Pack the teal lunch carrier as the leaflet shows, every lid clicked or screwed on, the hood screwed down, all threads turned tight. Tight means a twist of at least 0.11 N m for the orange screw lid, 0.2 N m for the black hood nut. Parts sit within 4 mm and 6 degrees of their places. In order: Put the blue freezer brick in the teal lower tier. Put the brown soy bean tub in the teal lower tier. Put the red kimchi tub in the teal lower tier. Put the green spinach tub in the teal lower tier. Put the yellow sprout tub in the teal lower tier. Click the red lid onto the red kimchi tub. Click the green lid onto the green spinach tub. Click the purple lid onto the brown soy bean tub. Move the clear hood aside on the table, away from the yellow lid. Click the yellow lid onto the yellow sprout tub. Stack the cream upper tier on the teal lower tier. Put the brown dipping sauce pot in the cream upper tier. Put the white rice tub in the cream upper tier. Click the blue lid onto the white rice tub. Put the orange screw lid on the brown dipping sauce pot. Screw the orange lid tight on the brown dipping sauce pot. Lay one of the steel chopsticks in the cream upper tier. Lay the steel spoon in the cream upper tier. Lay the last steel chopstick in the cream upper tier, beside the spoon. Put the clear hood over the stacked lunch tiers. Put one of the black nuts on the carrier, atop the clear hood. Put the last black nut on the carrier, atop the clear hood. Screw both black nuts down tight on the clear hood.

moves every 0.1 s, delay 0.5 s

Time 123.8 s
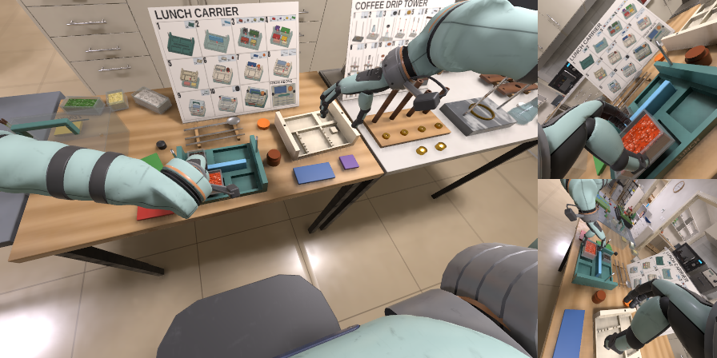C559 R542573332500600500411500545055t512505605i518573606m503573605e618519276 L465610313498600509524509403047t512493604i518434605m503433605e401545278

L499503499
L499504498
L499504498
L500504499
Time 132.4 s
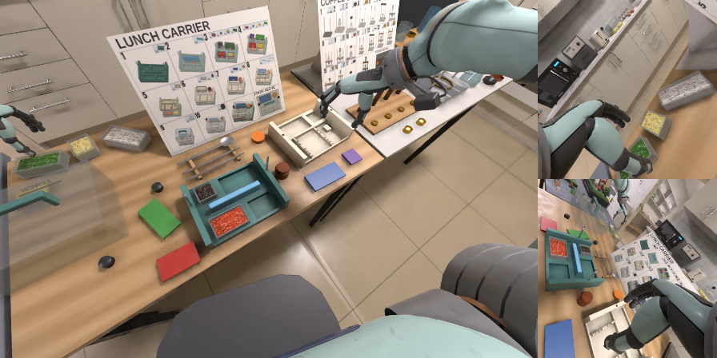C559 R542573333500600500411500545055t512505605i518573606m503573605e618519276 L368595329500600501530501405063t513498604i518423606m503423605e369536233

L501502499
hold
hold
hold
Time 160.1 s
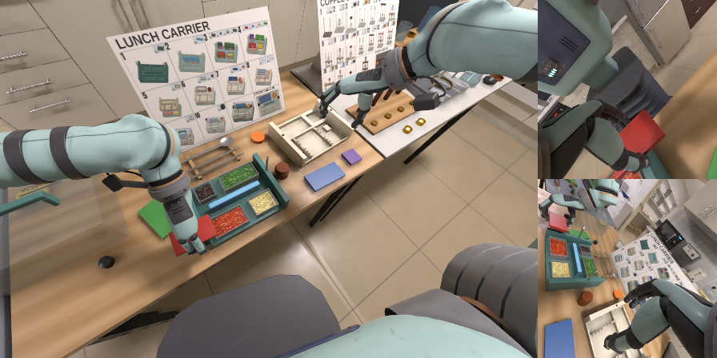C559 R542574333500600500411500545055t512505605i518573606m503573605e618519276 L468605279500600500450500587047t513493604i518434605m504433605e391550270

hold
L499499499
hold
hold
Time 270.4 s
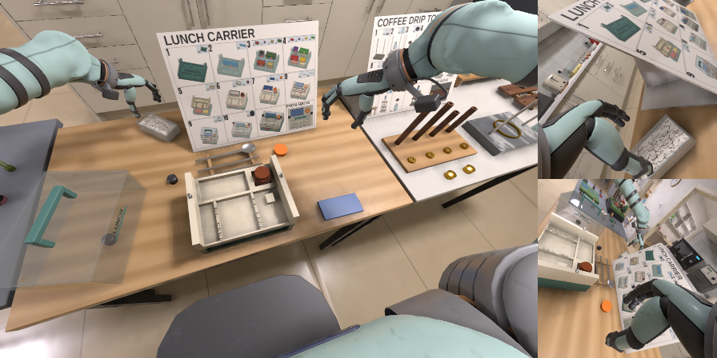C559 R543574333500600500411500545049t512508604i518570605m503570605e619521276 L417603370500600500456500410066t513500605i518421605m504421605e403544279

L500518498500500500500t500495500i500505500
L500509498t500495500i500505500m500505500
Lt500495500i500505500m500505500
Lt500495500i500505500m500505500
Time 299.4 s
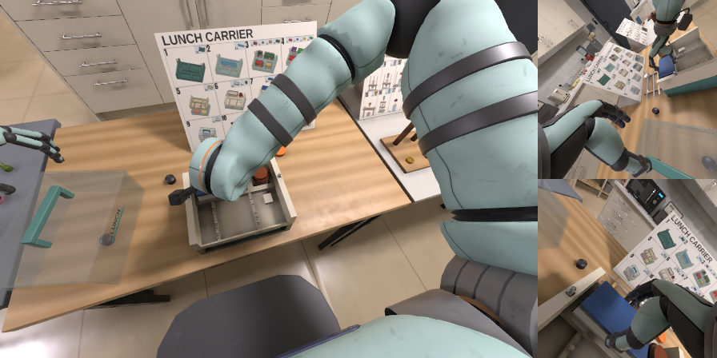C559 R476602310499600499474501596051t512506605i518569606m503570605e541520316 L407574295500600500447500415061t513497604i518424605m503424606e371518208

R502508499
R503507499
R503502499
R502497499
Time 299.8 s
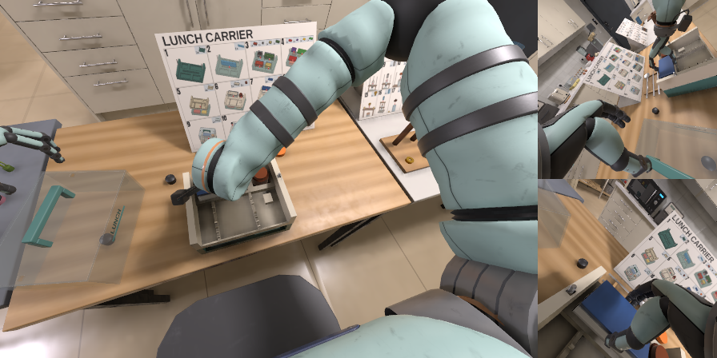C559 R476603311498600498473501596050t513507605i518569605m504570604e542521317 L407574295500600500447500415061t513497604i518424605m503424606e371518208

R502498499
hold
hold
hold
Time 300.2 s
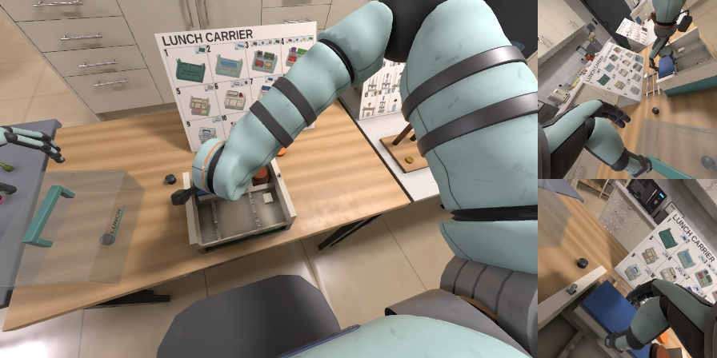C559 R476603311498600498473501596050t513507605i517569605m504570604e542521317 L406574296500600500447500415061t513497604i518424605m503424606e371518209

Rt501520498i500488499m500494500
Rt500507500i500496500m500498500
Rt500499500i500501500m500501500
Rt500499500
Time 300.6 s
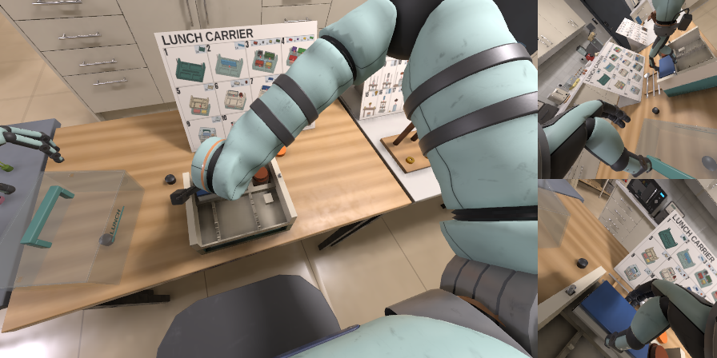C559 R477603310498600498473502596050t513506605i517569605m504570605e542520316 L407574295500600500447500415061t513497604i518424605m503424606e371518208

Rt500498500i500501500m500502500
Rt500498500i500502500m500502500
Rt500496500i500503500m500504500
Rt500497500i500503500m500503500
R501498499t500499500i500503500
Rt500501500
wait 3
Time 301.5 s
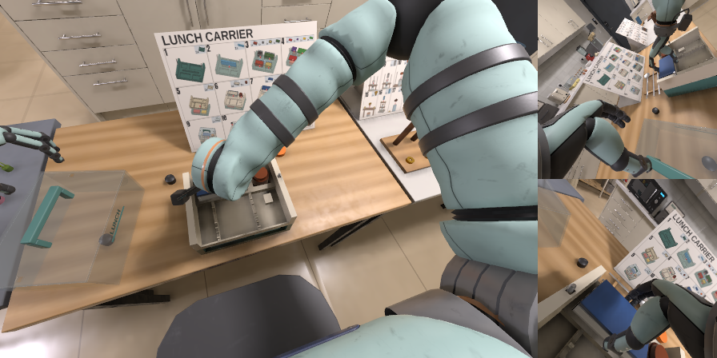C559 R477603310499600498473502596059t513502605i518573605m504574605e542520316 L407574295500600500447500415061t513497604i518424605m503424606e371518208

hold
R502490501
R503481505500499500500t500502500i500498500m500498500
R507480518500496500500t500504500i500497500m500499500
R512484532500492500500t500512500i500492500m500496500
R516488543500490500500t500502500i500498500m500499500
R517490549501489500500t500498500i500502500
R517491550501488500500
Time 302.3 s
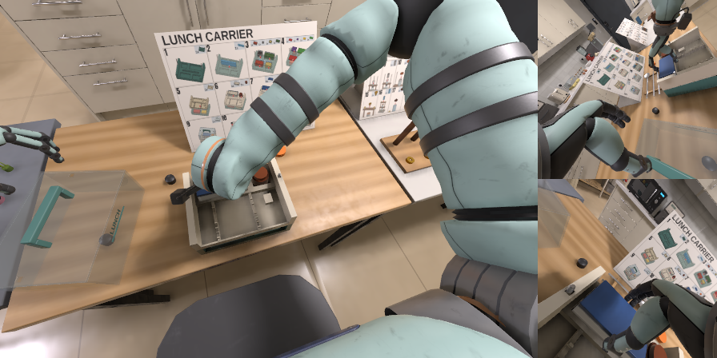C559 R477601310499600498473502596061t513502605i518576605m504575605e543519316 L407574295500600500447500415061t513497604i518424605m503424606e371518208

R517490549501488500500i500502500
R516491545501489500500
R514492540501491500500
R511494531501493501500
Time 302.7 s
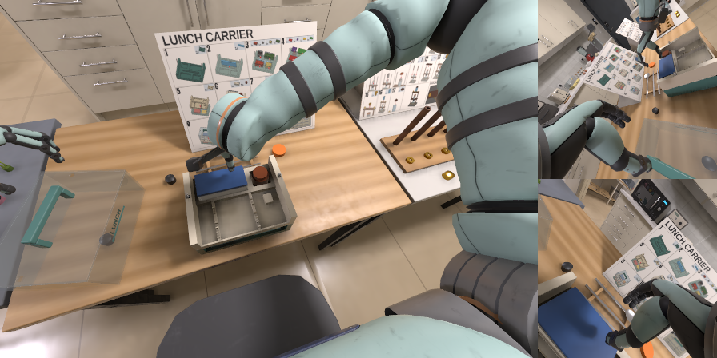C559 R481594323499600497463502593049t513509605i518570605m504573605e558519317 L407574295500600500447500415061t513497604i518424605m503424606e371518208

R508495521501495501500
R505496510501497500500e500500500
hold
hold
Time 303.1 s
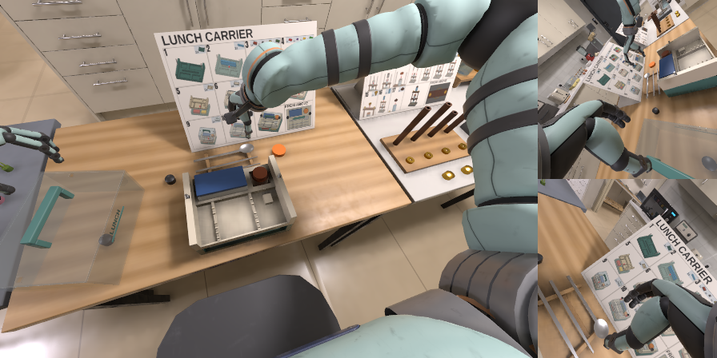C559 R488591345500600498447502585055t513505605i518573605m504573605e571522315 L406574295500600500447500415061t513497604i518424605m503424606e371518207

hold
B499500500
B491497500
B477492500
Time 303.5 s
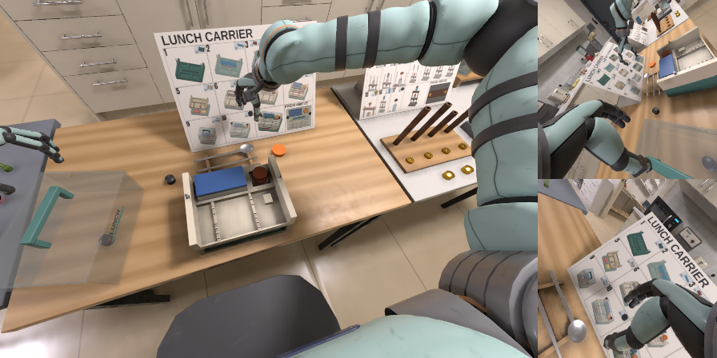C559 R492589355500600498440501580056t513505605i518573605m504573605e574523315 L406574295500600500447500415061t513497604i518424605m503424606e370518207

B464487500
B456484500
B454484499
B460486499
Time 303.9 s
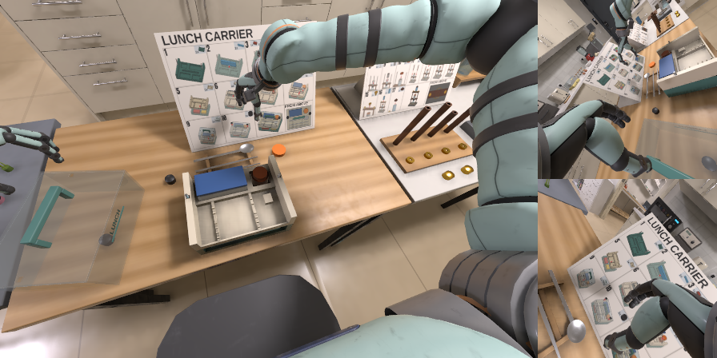C559 R492589355500600499440501580056t513505605i518573605m504573605e574523315 L407574295500600500447500415061t513497604i518424605m503424606e371518207

B473490500
B488496500
hold
hold
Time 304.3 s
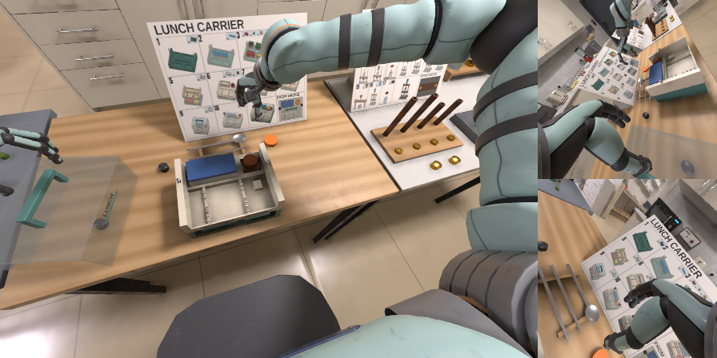C559 R493588354500600499440501580056t513505605i518573605m504573605e576523314 L407574294500600500446500416061t513497604i518424605m503424606e371518206

hold
R503495495
hold
hold
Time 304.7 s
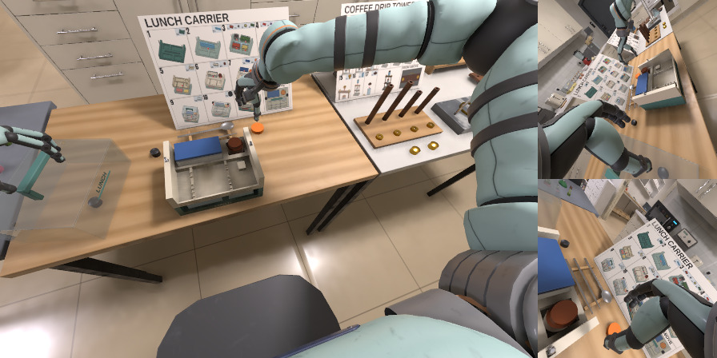C559 R491589356499600499440500580056t513505605i518573605m504573605e572524317 L406574296500600500447500415061t513497604i518424605m503424606e369518210

hold
hold
hold
R503504504500499500500
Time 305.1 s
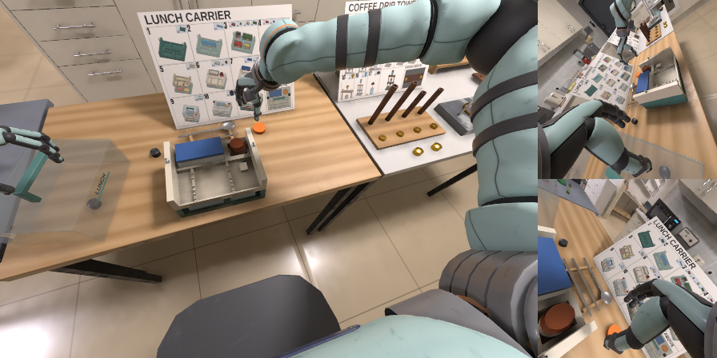C559 R492589355500600499440501580056t513505605i518573605m504573605e575523314 L407574295500600500447500415061t513497604i518424605m503424606e371518207

R505511511501497500500
R508519520501495500500
R509526527500494500500
R510528529501493500500
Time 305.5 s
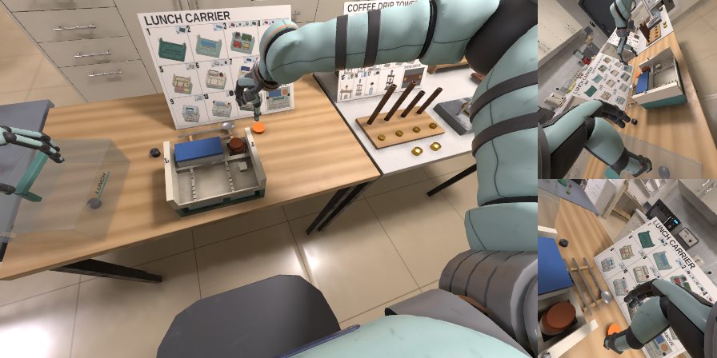C559 R492589355500600499440501580056t513505605i518573605m504573605e574523315 L406574295500600500447500415061t513497604i518424605m503424606e371518207

R510527528501493501500
R508521522501495501500
R506514515502497500500
R503506506501498500500
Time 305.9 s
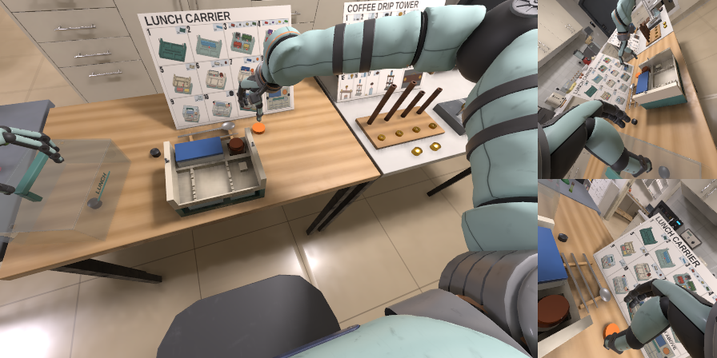C559 R494594361500600499437501578056t513505605i518573605m504573605e574528316 L406574295500600500447500415061t513497604i518424605m503424606e371518208

R501500501
hold
hold
hold
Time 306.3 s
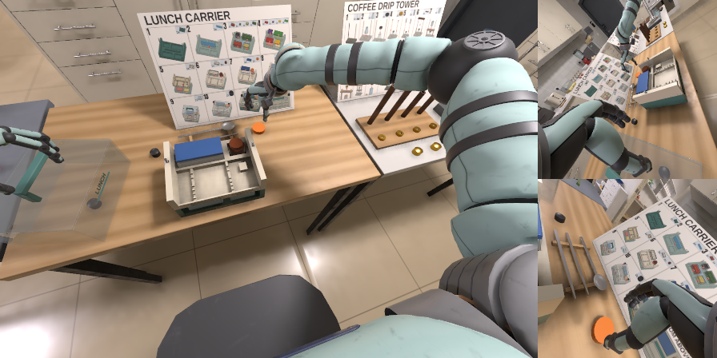C559 R497606372500600499430501571056t513505605i518573605m504573605e573538318 L406574295500600500447500415061t513497604i518424605m503424606e371518207

hold
hold
R501498498
hold
hold
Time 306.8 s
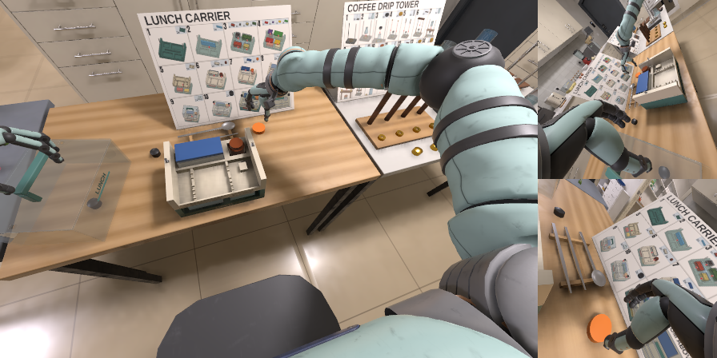C559 R498608374500600500429500570056t513505605i518573605m504573605e572540318 L406574295500600500447500415061t513497604i518424605m503424606e371518207

hold
R500504499
R500511498
R501516497
R501519497
R500519498
R501518499t500502500i500497500m500497500
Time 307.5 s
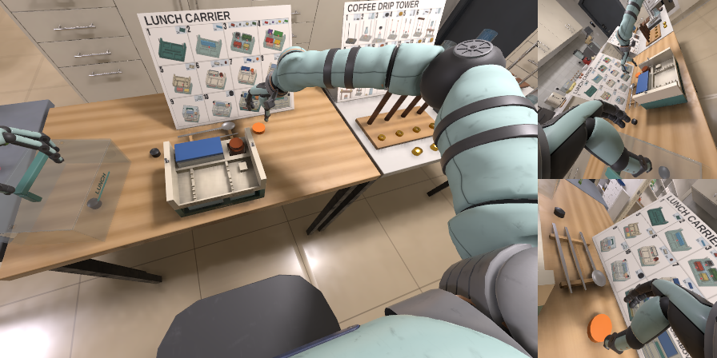C559 R498608374500600500429500570056t513505605i518573605m504573605e572540318 L406574295500600500447500415061t513497604i518424605m503424606e371518207

R501515499t500504500i500495500m500495500e494508501
R501512498t500504500i500495500
R501505499t500504500i500495500m500495500
Rt500504500i500495500m500495500
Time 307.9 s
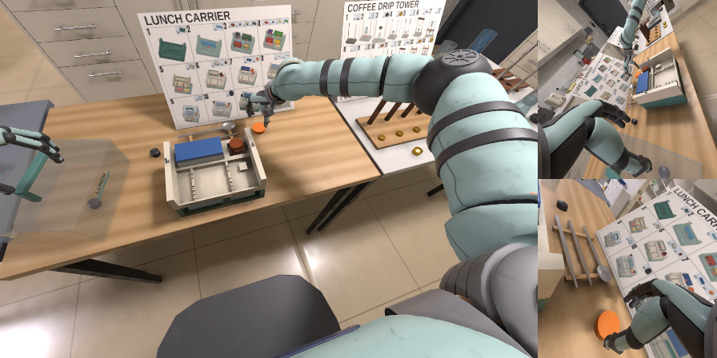C559 R498615374500600500429500570056t513505605i518573605m504573605e571544318 L406574295500600500447500415061t513497604i518424605m503424606e371518207

Rt500504500i500495500m500495500
Rt500504500i500495500m500495500
R500499499t500499500i500495500m500495500
Rt500503500i500499500m499500500
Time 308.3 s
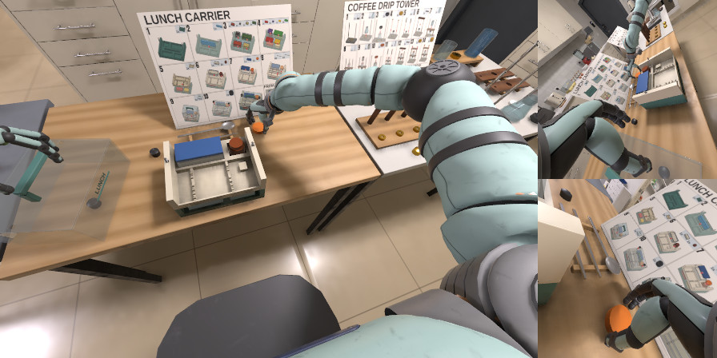C559 R498623374500600500428500570049t513508605i518569605m504569605e569547319 L407574295500600500447500415061t513497604i518424605m503424606e371518207

Rt500510498i500496499m500499499
Rt501517497i500493498m500498499
R501497498t501517497i499491498m500495499
R501489499t501517497i499489498m500493498
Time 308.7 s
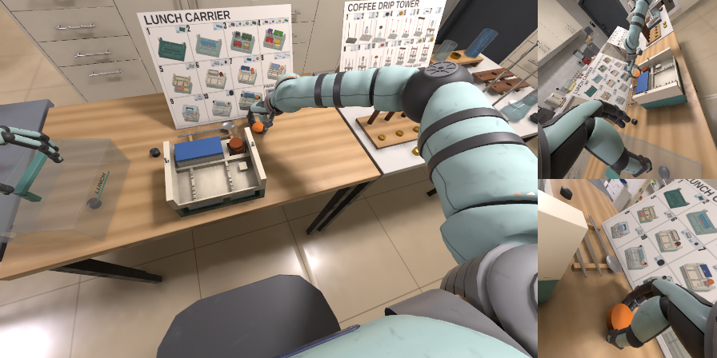C559 R498623374500600500429500570040t513511605i518564605m504564605e569547319 L407574295500600500447500415061t513497604i518424605m503424606e371518207

R501478499
R501465498
R500454497i500489498m500493499
R499449494500498500500
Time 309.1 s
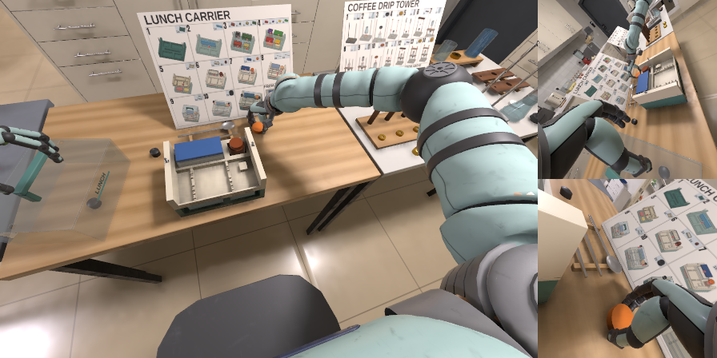C559 R498623374500600500429500570038t513513604i518563605m504564605e569547319 L407574295500600500447500415061t513497604i518424605m503424606e371518207

R497449488500496500500
R491461474500493500500e506476495
R485475459500489500500
R482488451500486500500
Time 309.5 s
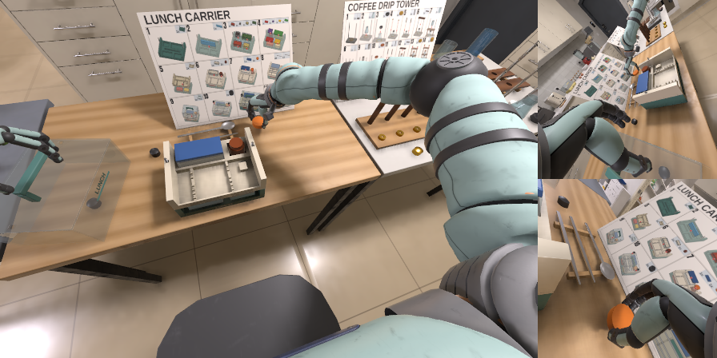C559 R498614374500600500429500570037t513513604i518562605m503563605e571542318 L407574295500600500447500415061t513497604i518424605m503424606e371518207

R481498449499486500500
R482502452499487500500
R485503458499488500500
R490506470499491500500
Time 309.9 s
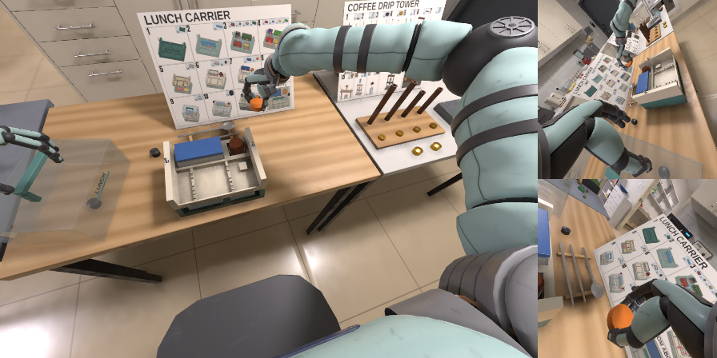C559 R496595368500600501425499566037t513513604i518562605m503563605e575531316 L407574295500600500447500415061t513497604i518424605m503424606e371518207

R494509482499495500500
R498506491
R500501497500499500500
R501499499500499500500
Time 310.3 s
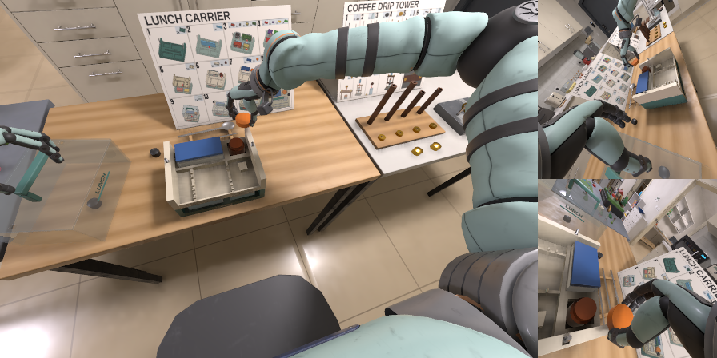C559 R487592347500600501413499549037t513513604i518562605m503563605e576528316 L406574295500600500447500415061t513497604i518424605m503424606e371518207

hold
hold
R500499499
R500501499
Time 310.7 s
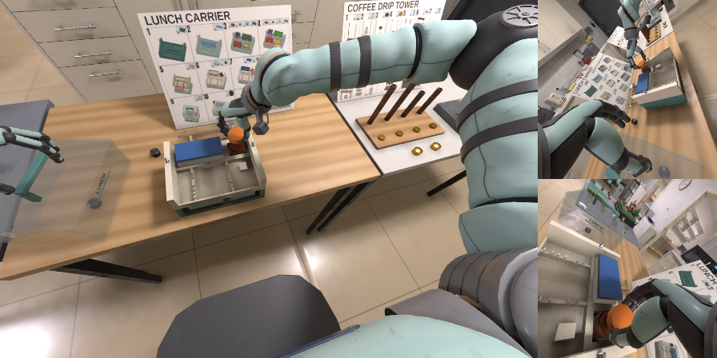C559 R484595338500600500409500542037t513513604i518562605m503563605e575530316 L407574295500600500447500415061t513497604i518424605m503424606e371518207

R500503499
R500504499501500500500
R500504499
R500504499
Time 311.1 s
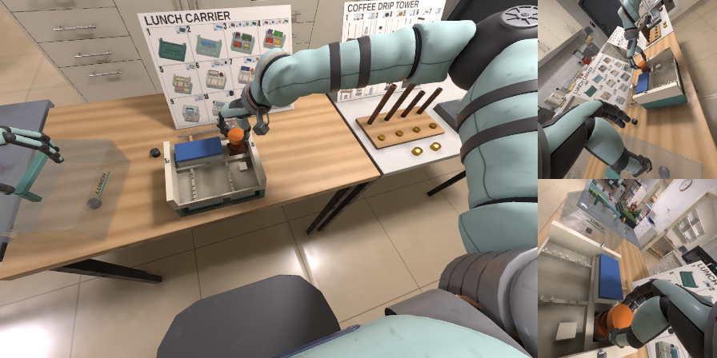C559 R484596338500600500409500541037t513513604i518562605m503563605e575530316 L406574295500600500447500415061t513497604i518424605m503424606e371518207

R500504500
R500504500501500500500
R501504499
R501504499
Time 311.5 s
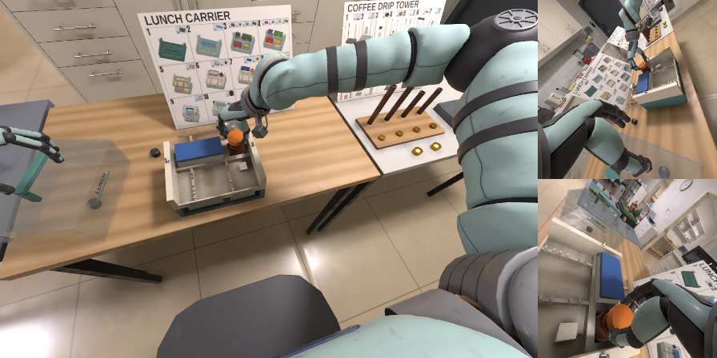C559 R483598338500600501409500541037t513513604i518562605m503563605e574531317 L406574295500600500447500415061t513497604i518424605m503424606e371518207

R501504499
R501502499
hold
hold
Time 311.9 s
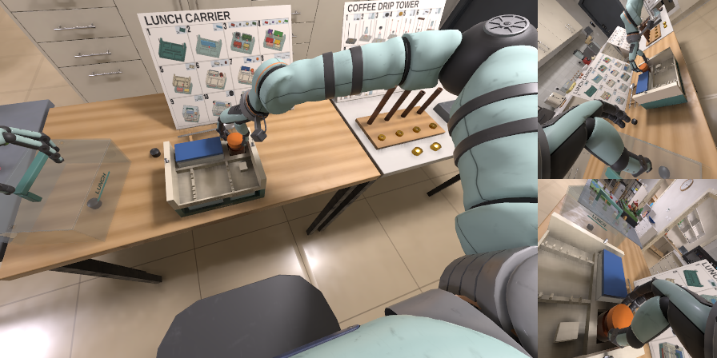C559 R483600339500600502409499541037t513513604i518562605m503563605e573532317 L406574295500600500447500415061t513497604i518424605m503424606e371518207

R500501499499500500500t500519497i499488498m501492498
R500502499498503500500t500520496i499487497
R501503499498520500500t501521496e496508502
R501503500499538500500
R500503501500548500500m501492498
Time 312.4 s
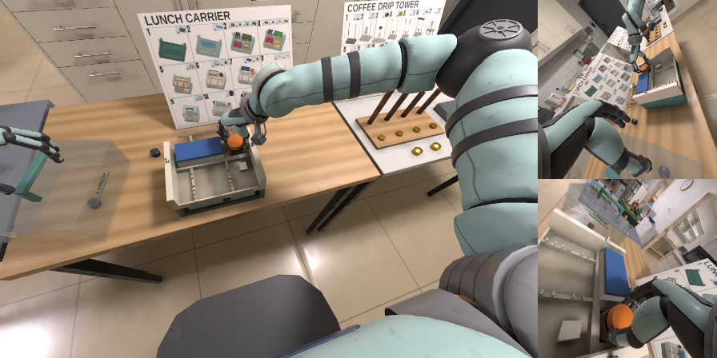C559 R483602339500600502409499541037t513513604i518562605m503563605e573534317 L406574295500600500447500415061t513497604i518424605m503424606e371518207

R500502500500553500500t503521496
R500502500501556500500
R501502501501556500500
R501501500501541500500
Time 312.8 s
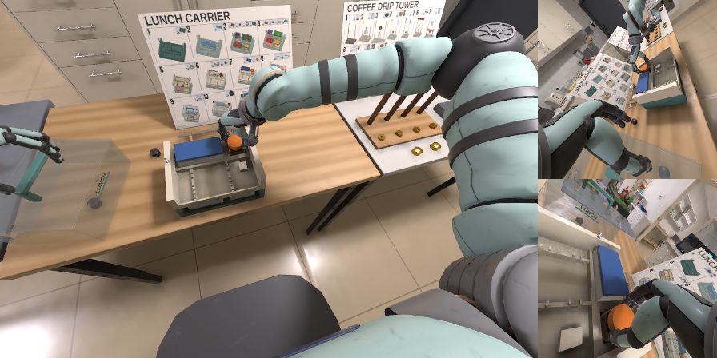C559 R483602339500600499419501559036t511513604i518561605m504563605e572535318 L406574295500600500447500415061t513497604i518424605m503424606e371518208

R500501499501519499500t505521496
hold
hold
hold
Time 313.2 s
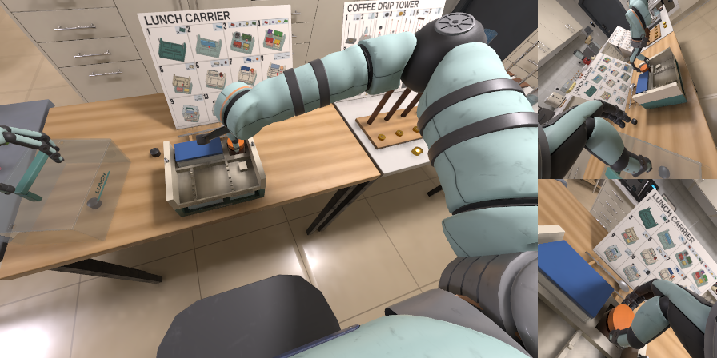C559 R482602340499600499487500599036t511513604i518561605m504563605e559533320 L406574295500600500447500415061t513497604i518424605m503424606e371518208

R501500499t503524495i499487497
R501499499t502518497i499490498m500494498
R501499499t501506500i500497500m500498500
Rt500499500i500501500m500501500
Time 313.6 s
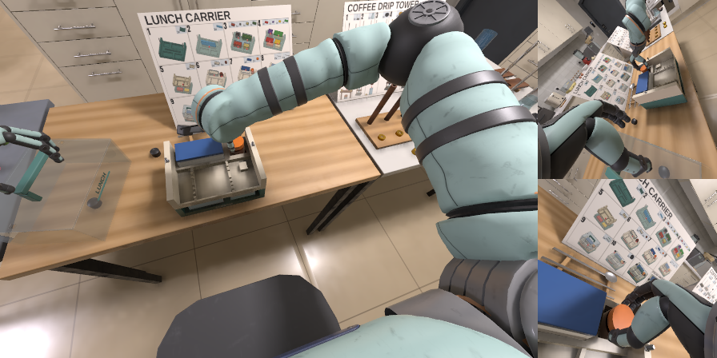C559 R482602340500600501513499599037t512513604i518561605m504562605e549531320 L407574295500600500447500415061t513497604i518424605m503424606e371518208

Rt500499500i500501500m500501500
Rt500498500i500502500m500502500
R501499499t500498500i500502500m500502500
Rt501495500i500506500m500506500
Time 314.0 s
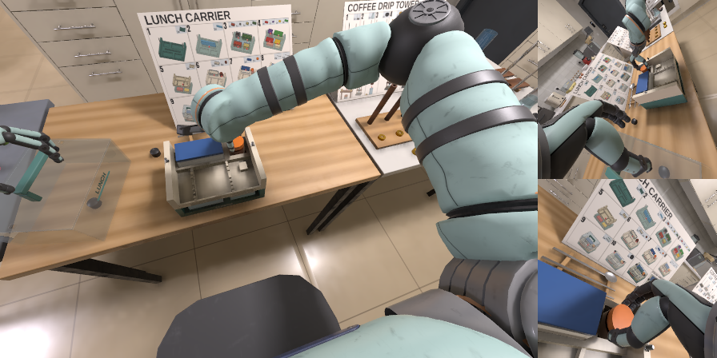C559 R483602340500600501513500599037t512512604i518562605m504563605e549531319 L407574295500600500447500415061t513497604i518424605m503424606e371518208

Rt501497500i500506500
Rt500499500
Rt500501500
R501498499500497500500i500501500
R501498499500480500500
R502498499499463500500m499500500
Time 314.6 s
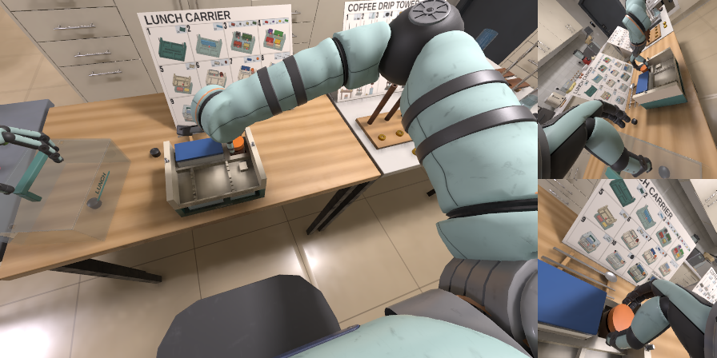C559 R483602339500600500513500599047t513508605i518567605m504568605e549531319 L407574295500600500447500415061t513497604i518424605m503424606e371518207

R503498499500456501500e541512500
R503498499500454501500
R501498498500453500500
R501498498500453501500
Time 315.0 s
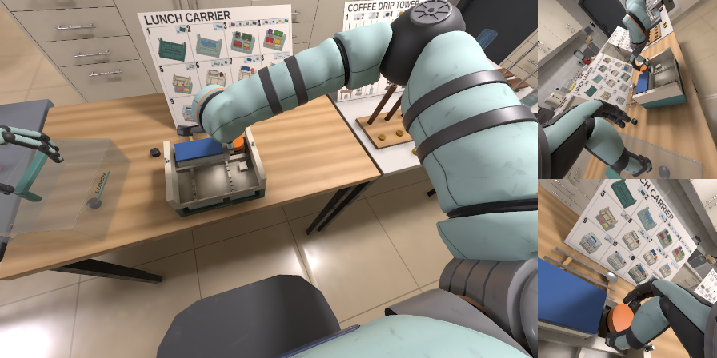C559 R482602339500600500507500600050t513508604i518570605m504570605e550531319 L407574295500600500447500415061t513497604i518424605m503424606e371518207

R501499499500453501500
R501498500500457501500t500503500i500497500m500497500
R501497500500473502500t500505500i500495500m500495500
Rt500505500i500495500
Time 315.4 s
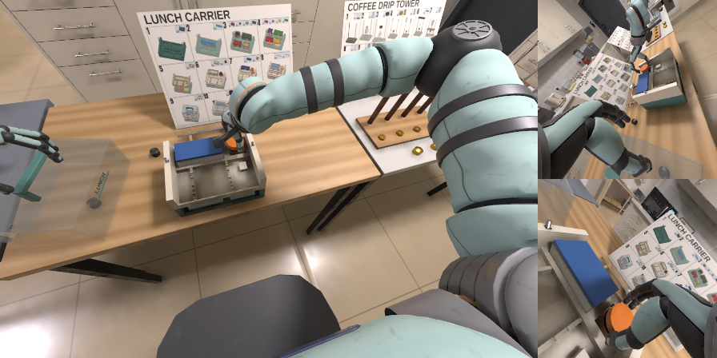C559 R483601339501600500444501583050t513508605i518570605m503570605e566535319 L407573295500600500447500415061t513497604i518424605m503424606e370518207

Rt500505500i500495500m500495500
Rt500499500i500495500m500495500
Ri500498500m500495500
Rt500504500i500498500m500499500
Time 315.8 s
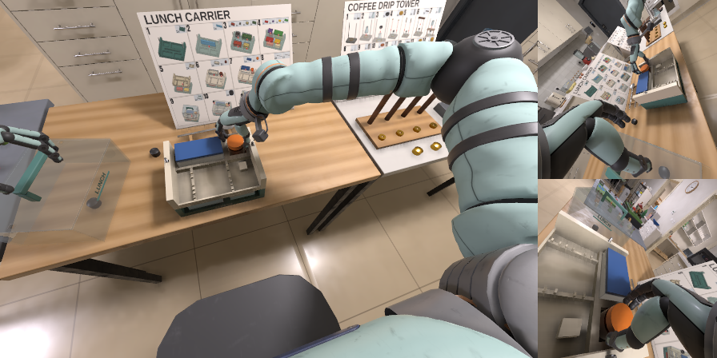C559 R483601339500600500405500532047t513509605i518569605m503569605e574537317 L407574295500600500447500415061t513497604i518424605m503424606e371518207

Rt501516498i500494499m500499499
Rt502524495i499488497m501496498
Rt502525494i499486497m501493498
Rt502524494i499484496m501491498
